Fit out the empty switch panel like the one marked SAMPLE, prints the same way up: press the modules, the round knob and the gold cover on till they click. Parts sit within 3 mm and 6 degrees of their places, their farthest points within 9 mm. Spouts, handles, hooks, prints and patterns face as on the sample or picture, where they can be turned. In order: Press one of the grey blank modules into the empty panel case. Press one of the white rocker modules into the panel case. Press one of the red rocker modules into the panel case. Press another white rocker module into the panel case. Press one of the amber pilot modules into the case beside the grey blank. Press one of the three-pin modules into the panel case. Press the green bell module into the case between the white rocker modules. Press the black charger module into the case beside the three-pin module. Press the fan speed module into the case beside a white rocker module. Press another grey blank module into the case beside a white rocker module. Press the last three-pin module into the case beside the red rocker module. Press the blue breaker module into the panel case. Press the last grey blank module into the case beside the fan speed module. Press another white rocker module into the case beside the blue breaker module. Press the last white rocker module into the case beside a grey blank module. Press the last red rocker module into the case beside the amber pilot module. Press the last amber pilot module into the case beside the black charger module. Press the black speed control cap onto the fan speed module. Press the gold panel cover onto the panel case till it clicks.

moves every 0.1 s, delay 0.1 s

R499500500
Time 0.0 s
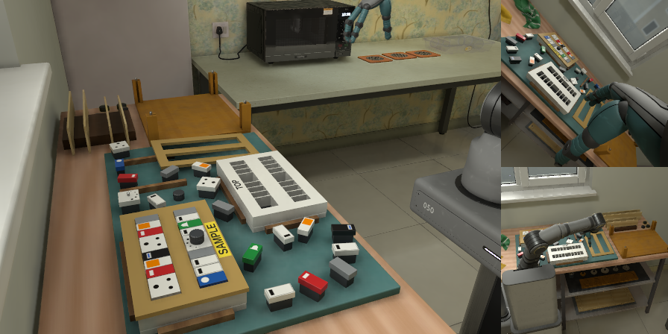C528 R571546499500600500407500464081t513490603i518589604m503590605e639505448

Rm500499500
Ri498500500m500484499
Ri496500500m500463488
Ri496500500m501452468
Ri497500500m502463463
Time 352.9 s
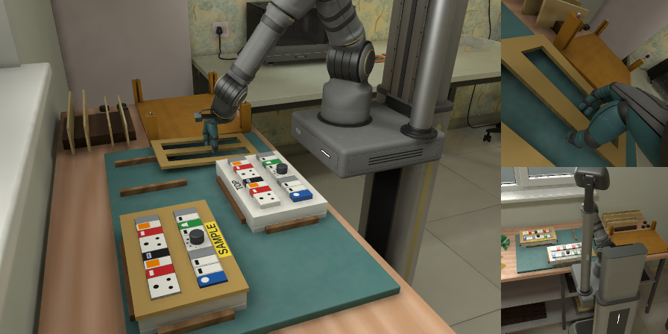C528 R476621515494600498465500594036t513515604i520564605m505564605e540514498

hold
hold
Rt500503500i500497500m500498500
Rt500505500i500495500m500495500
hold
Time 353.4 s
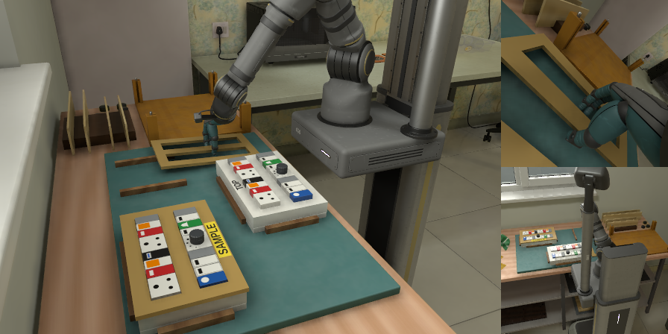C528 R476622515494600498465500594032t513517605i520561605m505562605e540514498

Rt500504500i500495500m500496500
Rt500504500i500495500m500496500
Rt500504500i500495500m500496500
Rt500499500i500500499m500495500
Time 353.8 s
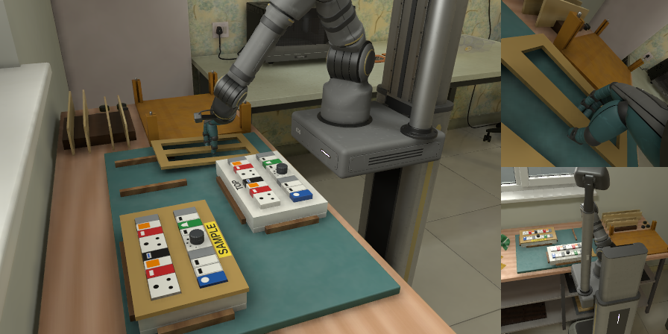C528 R476622515494600498465500594025t513520605i520557606m505558605e540514498

Rt500504499i500498499m500499500
Rt501510498i500495499m500498499
Rt501517496i499492499m500496498
R500499501i499492498m500494497
R500497501t501516496i499491498m500493498
R500492501
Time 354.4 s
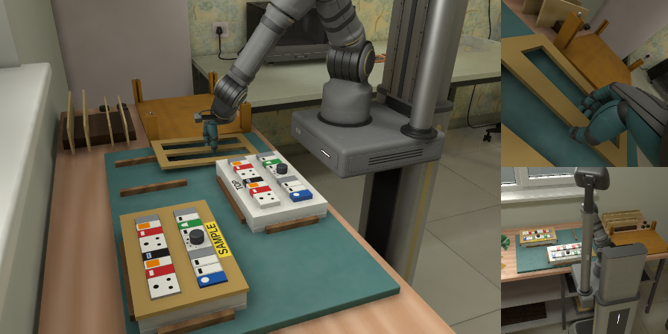C528 R476622515494600498465500594023t513521605i520556605m506557605e540514498

R500484500
R500474500
R500463500
R500456500
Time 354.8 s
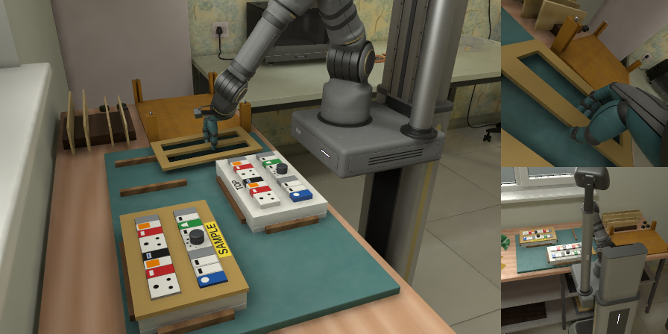C528 R477616515494600498465500594023t512521605i520556606m506557605e543510501

R503456495500497500500
R508462489500493500500
R513473480501487499500
R516483475501483499500
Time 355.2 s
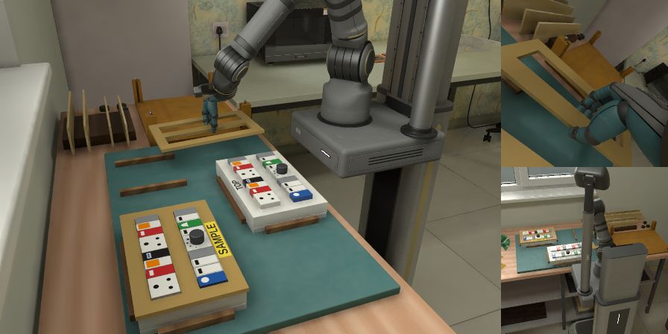C528 R478603513494600497461500592023t512521605i520556606m506557605e551505510

R516491474501479499500
R515495475500477499500
R515497477500477499500t503516495
R514498478500477499500
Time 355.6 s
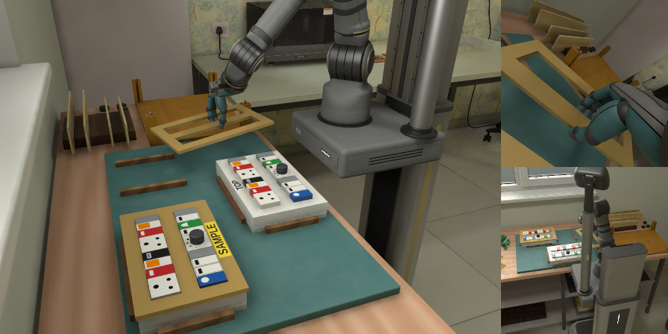C528 R483600505496600497441500581023t512521605i520556606m506557605e556502515

R514499478500477499500
R514500478500476499500
R514500478501476499500
R514500478501476499500
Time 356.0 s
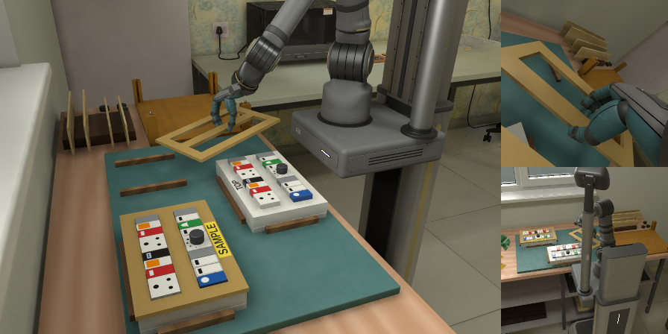C528 R488600498497600497423500563023t514522604i520557606m506557605e559501520

R514499478501477499500
R514499478500477499500
R514499478501476499500
R514499478501476500500
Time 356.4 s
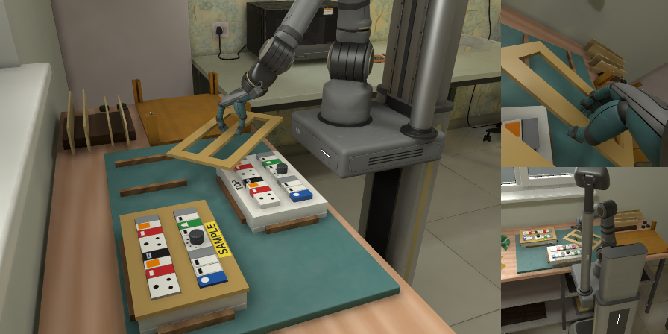C528 R494600489499600497407500538023t514522604i520557606m506557605e562500523

R514500478501476500500
R514500477500477500500
R514500478500477499500
R514499478501477499500
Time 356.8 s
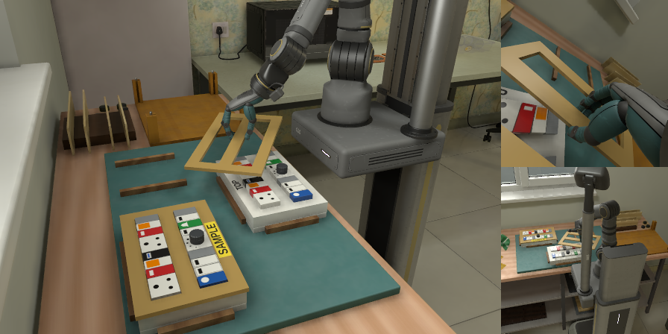C528 R498600483499600498401500516023t514522604i520557606m506557605e563500526

R514499478501476499500
R514499477501476500500
R515500475500476500500
R517500473500477500500
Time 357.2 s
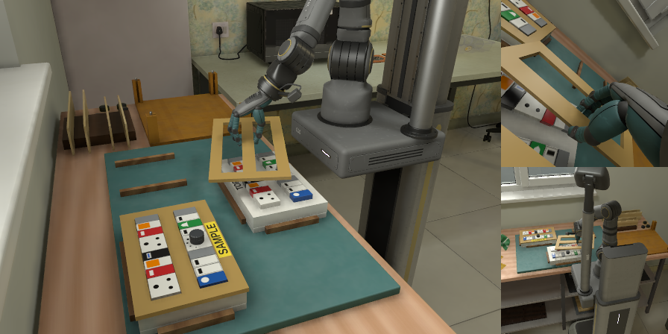C528 R503600476500600500401500489023t514522604i520557606m506557605e564500527

R519503470501480500500
R520505469501484500500
R516508475500490500500
R511510484
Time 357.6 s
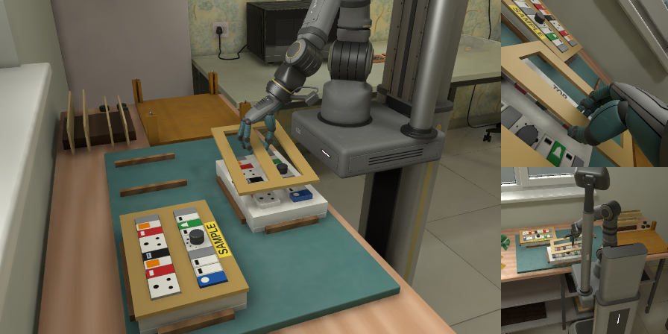C528 R509601467500600501405500468023t514522604i520557606m506557605e564500524

R505510493t501515496m499493497
R501510498
hold
hold
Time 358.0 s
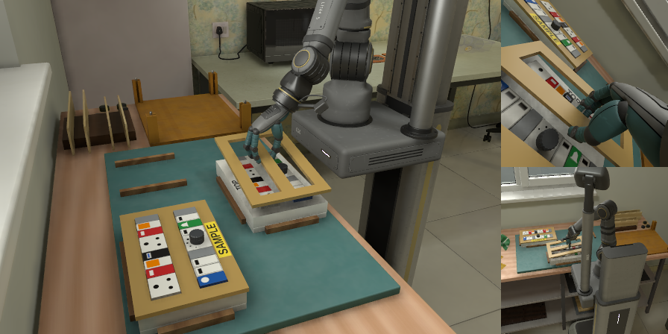C528 R511604464500600500406500466023t514521604i520556606m505556605e563500521

hold
hold
hold
hold
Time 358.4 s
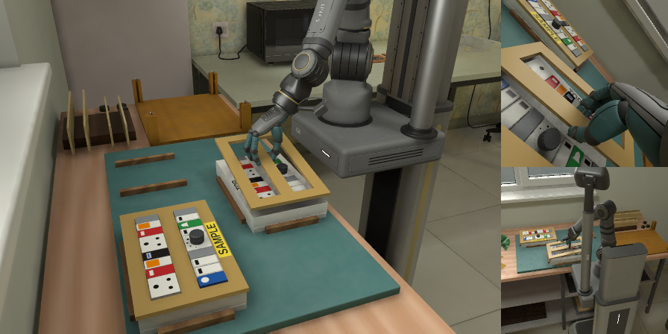C528 R511605464500600500406500466023t514521604i520556606m505556605e563500521

R499500500
hold
hold
hold
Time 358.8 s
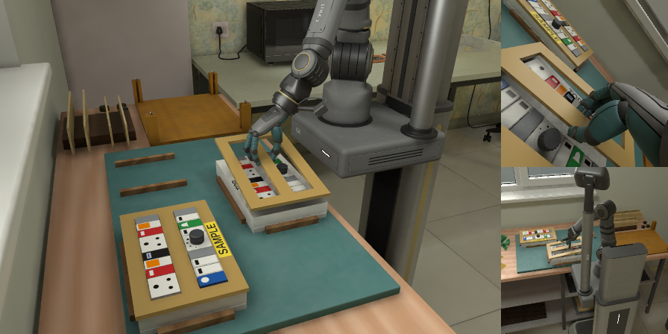C528 R511605464500600500406500466023t514521604i520556606m505556605e563500520

R499500501500499500500
hold
R498502501499499500500
R499503500497499500500
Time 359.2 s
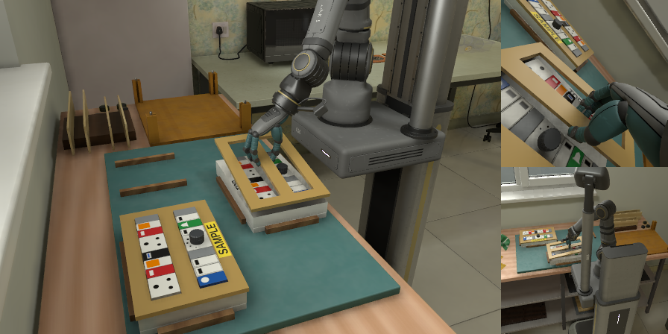C528 R511605464500600500406500465023t514521604i520556606m505556605e563500520

R499505500496499499500
R499505500496499499500
R499504501
R499503501t500515496i498490497m500494498
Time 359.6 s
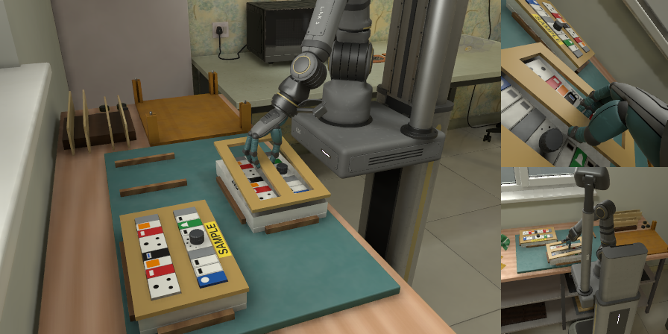C528 R511607463501600497407499464023t514521604i520556606m505556605e562501519

hold
R500500501499500500500
hold
hold
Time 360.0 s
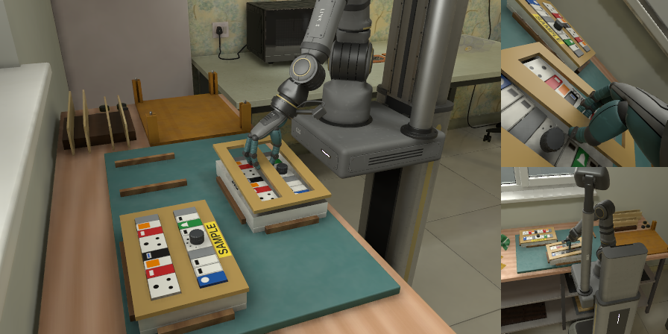C528 R511607463501600496407499464023t513521604i519556606m505556605e562501519

R499499500
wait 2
R499500500500501500500
R499501499
hold
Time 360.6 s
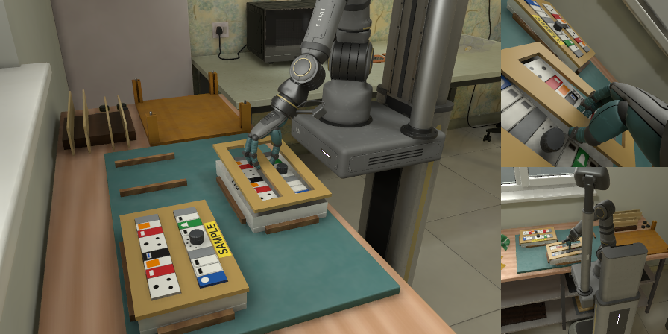C528 R511607463501600495407499464023t513521604i519556606m505556605e562501519

hold
hold
R499499501
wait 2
R499500501
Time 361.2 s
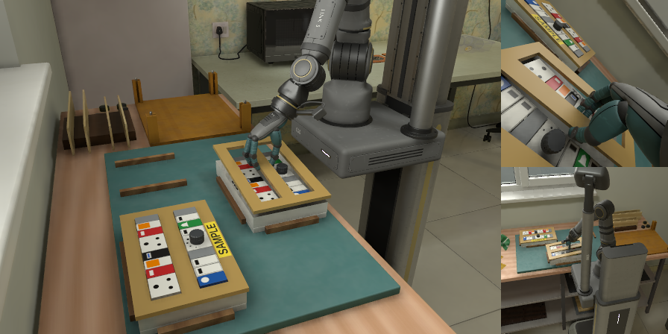C528 R510608463500600496407499464023t513521604i519556606m505556605e562501518

R499502501
R499503501
R499504501
R499504502
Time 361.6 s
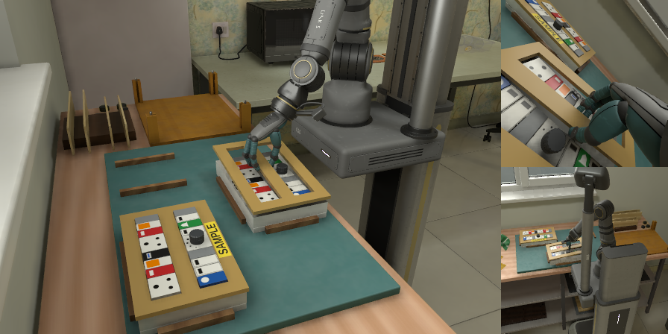C528 R510608463500600496407499465023t513521604i519556606m505556605e562501518

R499503502
R500503503
R500502503
hold
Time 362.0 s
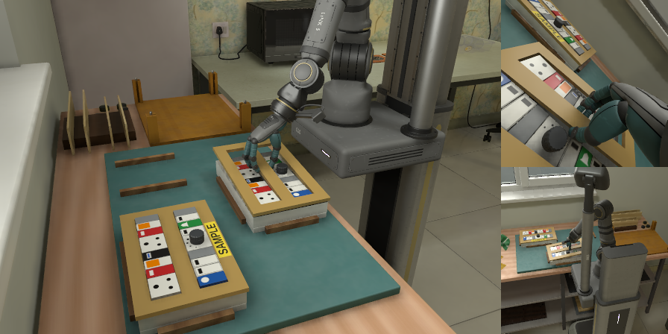C528 R510610464500600496407499464023t513521604i519556606m505556605e561501517

hold
R499500501
hold
hold
hold
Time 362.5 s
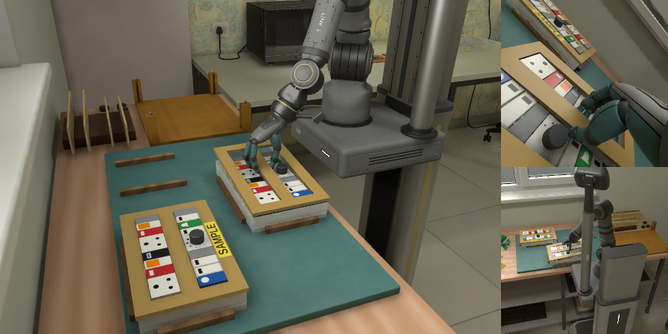C528 R510610464500600496407499465023t513521605i520556606m505557605e561501517

Rt500508498i500495499m500497499
Rt499500500i500499500m500499500
Rt500499500i500501500m500501500
Rt500499500i500502500m500502500
Rt500499500i500503500m500503500
Rt500498500i500503500m500503500
Rt500497500i500505500m500503500
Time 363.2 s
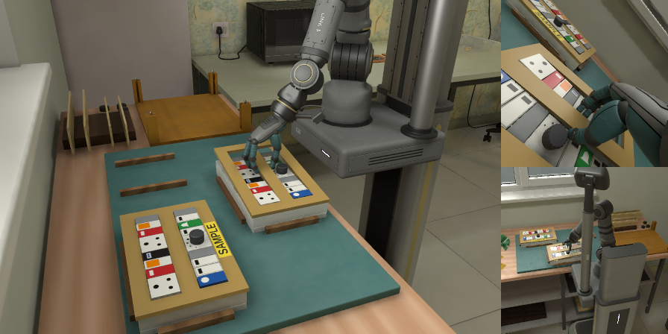C528 R510610464500600495407499465028t513519605i520559606m506559605e561501517

Ri500503500
Rm500502500
hold
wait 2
R499499501
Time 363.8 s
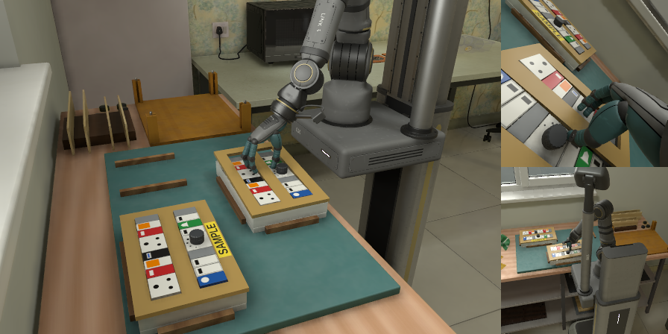C528 R510610464500600495407499465034t512516605i520562606m506562605e561501517

R499497501
R499496501
Ri500500499
hold
hold
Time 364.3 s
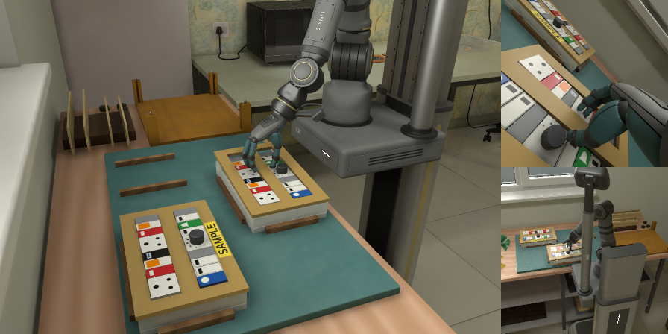C528 R510609464500600495407499464034t512516605i520562605m506562605e562501518

R500500500
hold
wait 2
R500503501
R500505501
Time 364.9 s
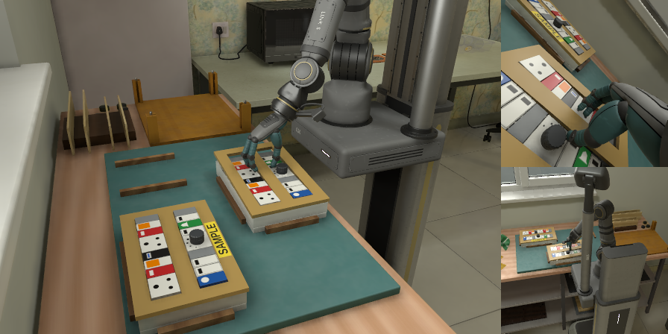C528 R511609464500600495407499465034t512516605i520562605m506562605e562501518

R502505502
R503503502
R503501502
R502500501
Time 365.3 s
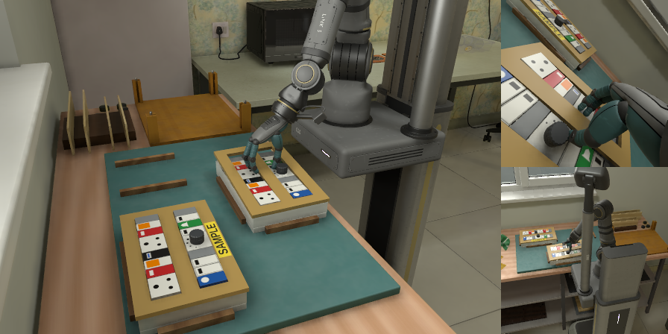C528 R511610465500600495406499465033t513517605i520562605m506562605e561501517

hold
hold
hold
R500499499t500505500i500496500m500495500
R500498499501501500500
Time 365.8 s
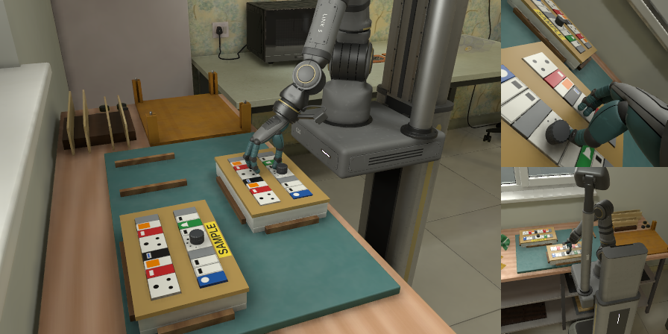C528 R512610465501600496407499465032t512518605i520562605m506562605e562501517

R500497497
R500497496502501500500t500505500i500496500m500495500
R500498495502500500500t500504500i500496500m500495500
R500499495502500500500t501504500m500495500
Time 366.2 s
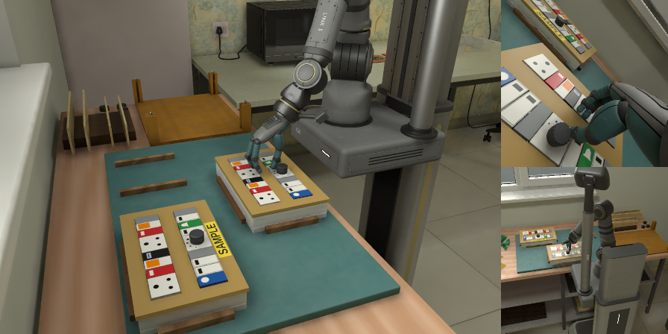C528 R512610463500600497406499465020t512524605i520557605m506555605e562501517

R499499495502500500500t501504500i500496500m500495500
R499500496502501500500t501504500i500496500m500495500
R499501497t500504500i500496500m500495500
Rt500504500i500496500m500495500
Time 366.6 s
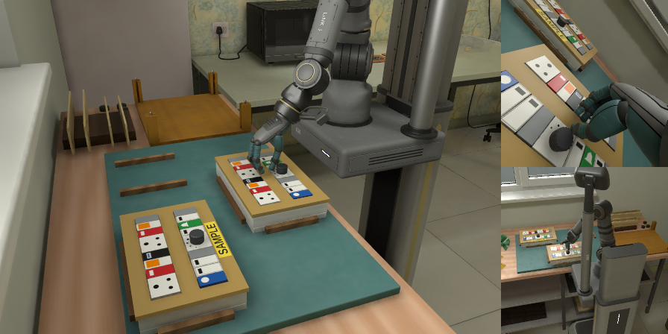C528 R512610462500600499406500466010t513528605i520552605m506549605e561501515

R499502499t500504500i500496500m500495500
R499502500t500505500i500496500m500495500
R499504500t500505500i500496500m500495500
R500505500t500505500i500496500
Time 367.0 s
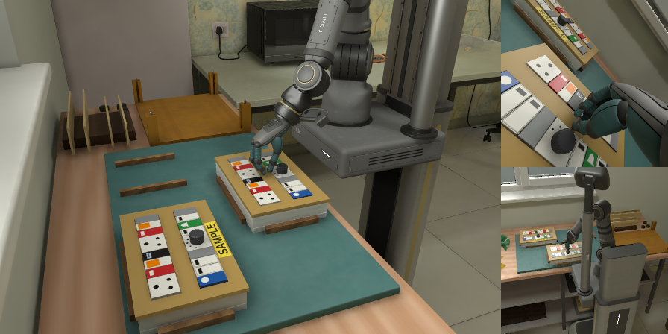C528 R512610462500600500406500466000t513533605i520548605m506543605e561502514

R500508500i500495500
R500510501i500495500
R500511501t501506498i499498499m499497498
R499513501t501511496i499497498m499495497
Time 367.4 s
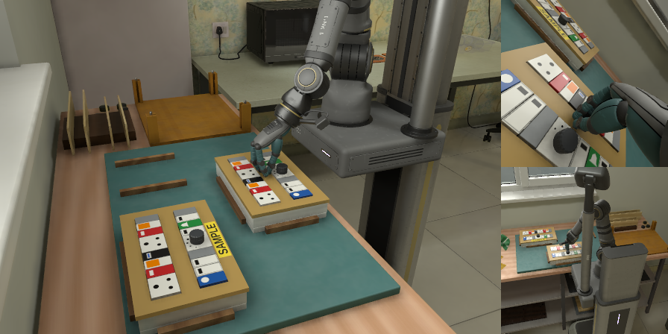C528 R512611462500600499406500466000t513535605i520543605m506543605e561502513

Rt502515494i498495497m499493496
R498512500501500500500t502516494m499493497
R497505500t502515494
R497498500
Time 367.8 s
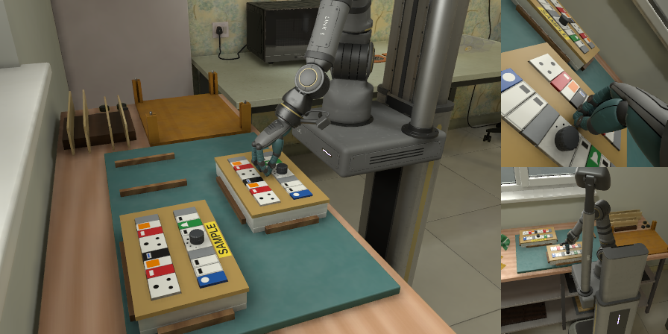C528 R513612462500600499406500465000t513538604i519543605m504541605e561502513

R497494500m500494497
R498491500
Ri499494498
R500494501
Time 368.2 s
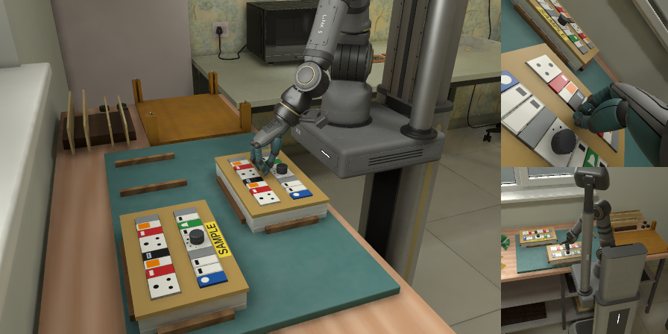C528 R512610462500600500406500466000t513540604i520544605m504540605e561502515

hold
hold
hold
R500495500t501511495
R500490500t500497501i500505502m501507502
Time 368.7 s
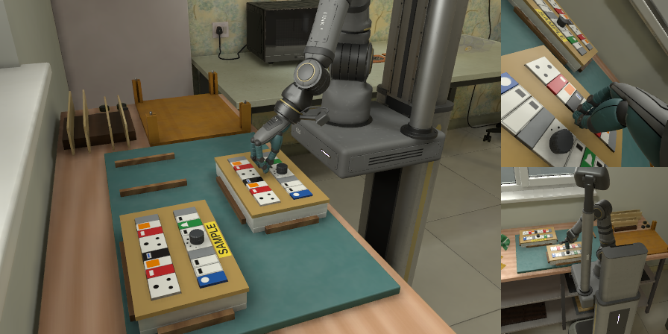C528 R512609462500600500406500466000t513540603i520544605m504540605e562501516

R499480500t499469503i503526503m502531504
R499472501t499455501i502538500m501547501
R499465501t499454498i501536497
R499462501t500472496i498524495m500524496
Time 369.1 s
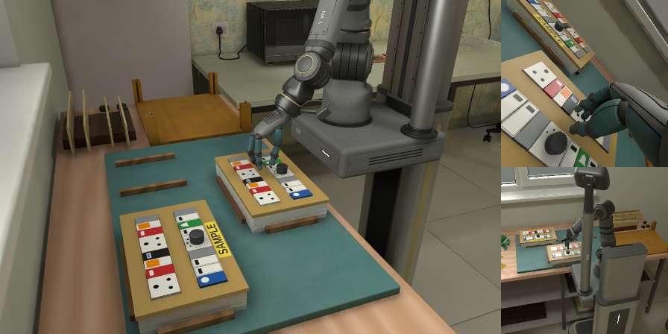C528 R512603462500600500406500466052t512509607i522572608m506574609e564500522

R499462501i498511497
R499464500
R500470501e502501523
R500478500
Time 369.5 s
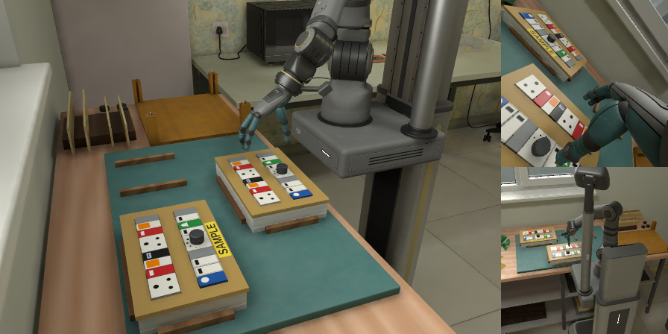C528 R512591462500600500406500466081t512490603i520589604m505590605e566500532

R500487500
hold
hold
hold
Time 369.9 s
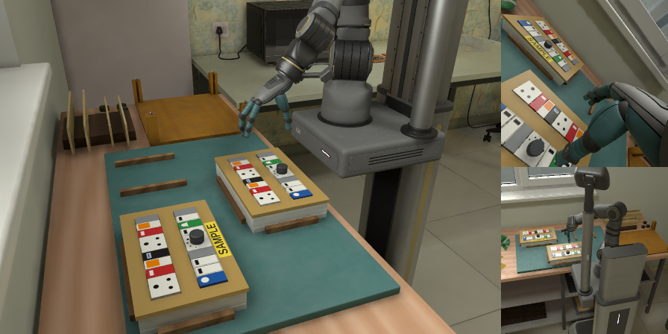C528 R512587462500600500406500466081t512490603i520589604m505590605e566500534

hold
hold
hold
hold
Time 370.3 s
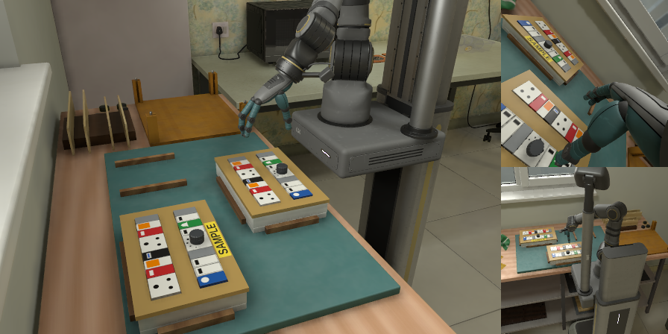C528 R512587462500600500406500466081t512490603i520589604m505590605e566500534

hold
hold
hold
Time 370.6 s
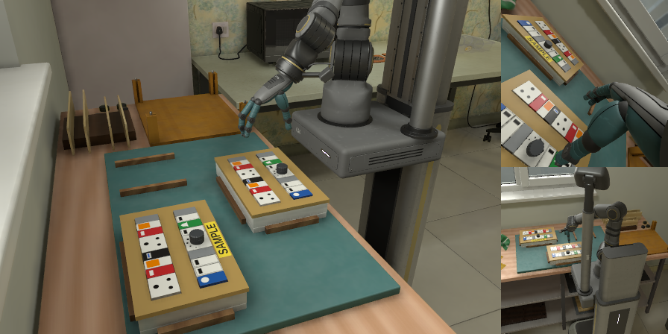C528 R512587462500600500406500466081t512490603i520589604m505590605e566500534

hold
hold
hold
hold
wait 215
done
